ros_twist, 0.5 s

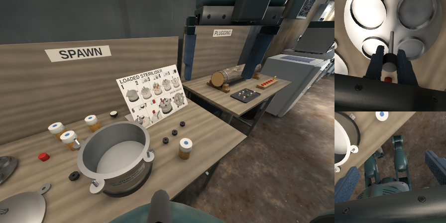R 333 -116 402, 0 0 -100, 0 -100 0, 110. L 334 700 82, 6 -21 -98, 96 27 0, 22. Base. Camera 116 -4 474, 80 -4 -61, -5 -100 0

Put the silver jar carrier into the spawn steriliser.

right_twist: {linear: {x: 0.000, y: 0.000, z: 0.000}, angular: {x: 0.00, y: 0.00, z: 0.00}}
right_gripper: {position: 0.110}
left_twist: {linear: {x: 0.002, y: -0.003, z: 0.062}, angular: {x: 0.00, y: 0.00, z: 0.00}}
left_gripper: {position: 0.015}
cmd_vel: {linear: {x: 0.000, y: 0.000}, angular: {z: 0.000}}
